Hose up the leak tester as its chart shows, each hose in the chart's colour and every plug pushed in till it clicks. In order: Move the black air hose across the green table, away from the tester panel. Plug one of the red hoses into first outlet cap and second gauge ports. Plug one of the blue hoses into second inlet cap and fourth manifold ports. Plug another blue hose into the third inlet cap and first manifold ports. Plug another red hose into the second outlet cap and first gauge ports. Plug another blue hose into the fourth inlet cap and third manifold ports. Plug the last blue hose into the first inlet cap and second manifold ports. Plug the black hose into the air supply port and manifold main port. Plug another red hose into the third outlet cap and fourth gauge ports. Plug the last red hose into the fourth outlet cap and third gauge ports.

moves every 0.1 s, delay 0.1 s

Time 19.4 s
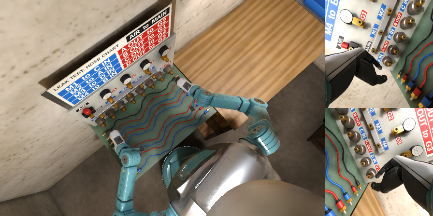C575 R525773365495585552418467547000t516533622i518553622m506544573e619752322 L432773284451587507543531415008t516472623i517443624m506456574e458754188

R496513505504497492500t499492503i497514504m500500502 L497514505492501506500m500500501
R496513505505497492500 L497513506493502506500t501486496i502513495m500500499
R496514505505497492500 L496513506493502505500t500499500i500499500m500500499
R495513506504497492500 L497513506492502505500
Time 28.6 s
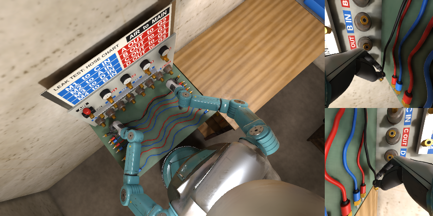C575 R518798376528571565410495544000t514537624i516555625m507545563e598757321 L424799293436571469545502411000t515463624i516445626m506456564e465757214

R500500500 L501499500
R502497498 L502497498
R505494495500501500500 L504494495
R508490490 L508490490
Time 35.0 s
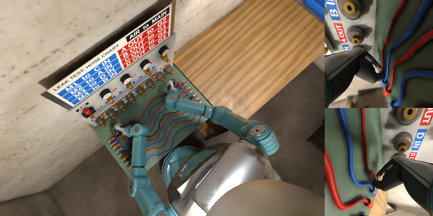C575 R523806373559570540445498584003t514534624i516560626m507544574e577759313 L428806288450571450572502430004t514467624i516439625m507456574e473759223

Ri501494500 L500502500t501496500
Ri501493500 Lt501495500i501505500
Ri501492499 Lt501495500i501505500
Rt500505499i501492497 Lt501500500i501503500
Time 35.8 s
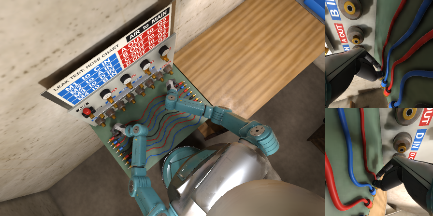C575 R522806373558570540445498584000t515536624i516554626m507544572e577759313 L428806288449571450572502430000t515461624i516442625m507456572e473759223

R501483500t502518494i503481492m500500497 L499483500t502482493i503520492m500500497
R500478500t501512497i501487495m500500497 L500478500t501488496i501513495m500500497
R500484500t501510497i501489496m500500497 L500484500t501491497i502511497m500500497
Rm500500497 Lm500500497
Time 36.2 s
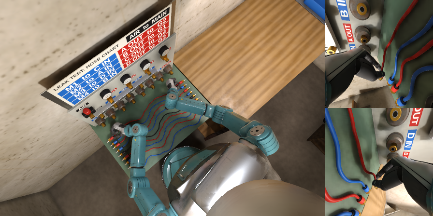C575 R523799373558571540445498584000t515535624i516554626m507544568e578759314 L428799288450571450572502430000t515461624i516443625m507456569e472759222

Rm500500497 Lm500500497
Rm500500497 Lt501490497m500500497
hold
R500499500m500501498 L500499500t501489497m500499497
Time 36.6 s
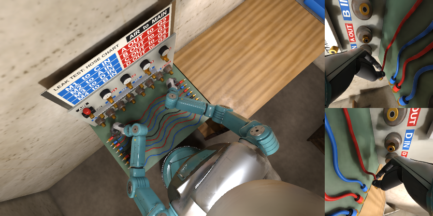C575 R523798373559571540445498584000t515535624i517554626m507544565e578758315 L428798288450571450572502430000t515462624i517443626m507456565e472758222

R502496498500499500500 L501496499500502500500
R504491496500496500500 L503491497500505500500
R507485492500493500500 L506485493500509500500e489501481
R509479488500490500500 L508479490500513500500
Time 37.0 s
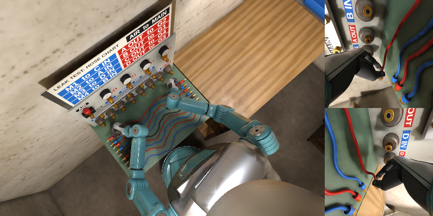C575 R524796372557571542442498581000t515535624i517554626m507545563e580759315 L429796288447571453568502427000t515462625i517443626m507455563e471759220

R508473483500487500500 L511473487499516500500
R507469479500484499500t501513496i502486495m500500499 L513469487499518500500t501486496i501514495
R504467476500483499500t502515495i503484493 L514467487499519500500t501484495i502516494
R499466474499483499500t502517494i503482492e519495508 L514467489500519499500t502482493i503518492
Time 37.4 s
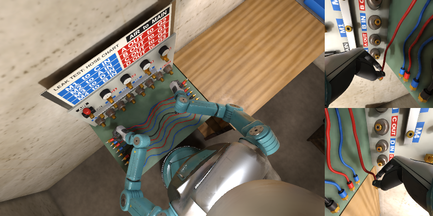C575 R527784365547570553426498568000t515535624i516554626m507545563e592760316 L434784283437570467548502412000t515461625i516443626m507455563e465758208

R495466472499482499500t502520493i503480491 L514469490500518499500t503480492i504521491
R492466471500482500500t502522492i501478490 L514472492499517500500t503478491i504523490
R490467470500482500500i501478490 L514475493499515500500t503477490i504525489
R488467470500481500500 L514478494500513500500t503480492i504522491
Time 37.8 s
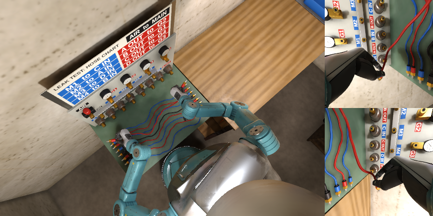C575 R523767351529571565409498542000t514536624i518552625m507545563e598758320 L440770279431571486520501402000t515461624i517443626m507455563e457754196

R485467470499481499500t504522491 L513481494500512500500t501482493i502519492
R484466471499481499500 L513483495500512500500t501489496i501513495e489490491
R482467472500481500500 L512484498500512500500i502513496
R481467473500481500500t504520493i503481492 L511486500499512499500
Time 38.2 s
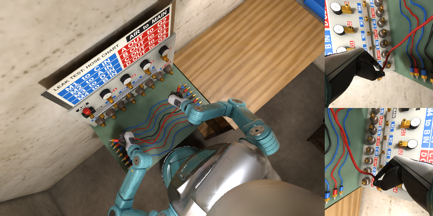C575 R516753339510571570401499515000t513536624i517551625m507545563e592755323 L446762278429570499502501400000t515461625i516443626m507455563e453750192

R479467473499481500500t503513496i502488495 L510487503499512499500
R479467474499481499500t503511497i501490496 L508488505500512500500
R478471477500481500500 L506492505500512500500
R478477481500482500500i502489496 L504499504500514500500
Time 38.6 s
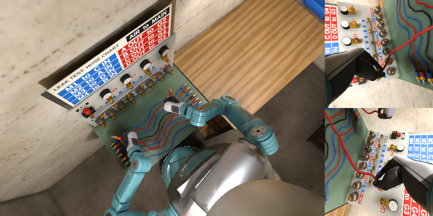C575 R508741328493571570401500490000t512536624i517552626m507545563e583752325 L450757280430571510486500401000t515462625i516443626m507455563e451747191

R479484486499483500500 L504507504500516499500
R479491491499485500500 L502514503500517499500
R477497495500485500500 L500520504500518499500t501487496i502513495
R475501498500486500500 L498525506500519500500
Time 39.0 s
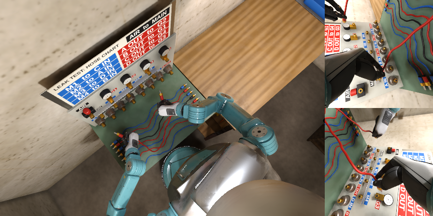C575 R497735322474571565407500463000t513536624i517552626m507545563e575747327 L451762283436571528460500408000t515462625i516443626m507455563e447742182

R472502501500486500500 L495529511499520500500
R469502503500486500500 L493530515500520499500t502485494i503516494
R469503504499487500500t504513496i502488495 L491530517500518499500t502483493i503518493
R471504505499488501500t504515495i502485494 L490529517500516500500t503480493i504520492
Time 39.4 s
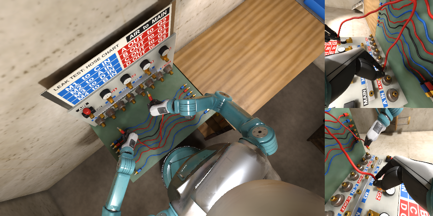C575 R485736323464571560415501448000t513536624i517552626m507545563e573745328 L449774288445572543438500421000t515461625i516443626m507455563e445738179

R475506507500491501500t504517494i503483493 L489527517500513500500t503478492i504522491
R479508509500493500500t504519493i503481492 L489526517500509500500t502476490i503524489
R484509510t504517494i503483493 L490523515500505500500t501477490
R488509510t504511497i502489496 L491519512t502480492i501522491
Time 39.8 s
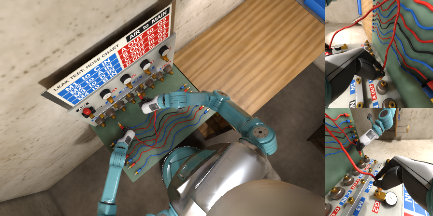C575 R474739325457572554422500437000t512536624i517551626m507545563e569743328 L444785295453572551426499432000t515460625i518443626m507455563e443736185

R493507508 L494514508500501500500t502482493i501520492
R496504505 L497509505t501489496i500513495
R499502503 L498504502
hold
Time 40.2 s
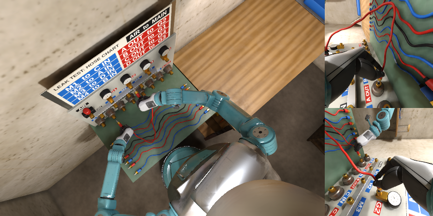C575 R471741328456572554422500437000t513536624i517551626m507545563e569743328 L442791299453572552425499433000t513461625i516443626m507455563e443737190

R500500500
hold
hold
hold
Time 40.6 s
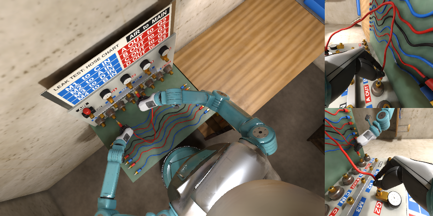C575 R471741328456572554422500437000t513536624i517551626m507545563e569743328 L442791299453572552425499433000t514461625i517443626m507455563e443737190

R498504501 L498500504
R496507502 L495500507
R495509503 L495500507
R495508502 L496500504
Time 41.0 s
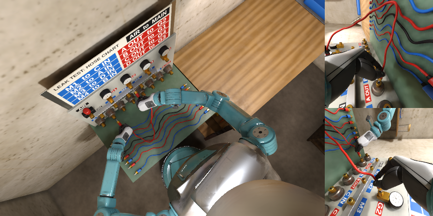C575 R470743329456572554422500437000t513536624i517551626m507545563e569743328 L440791300453572552425500433000t514461625i517443626m507455563e442737192

R496505502 L497500503
R497501503 L497500503
R497498503 L497498502
R498498503 L497495501
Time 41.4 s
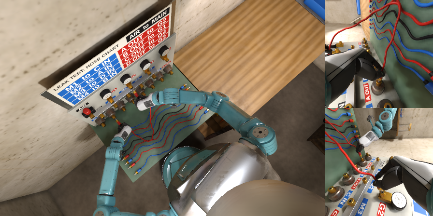C575 R469745330456572554422500437000t513536624i517551626m507545563e568744327 L439791302453572552425500433000t514461625i517443626m507455563e442736193

R499496502
R500494502
R501491502
R502489502
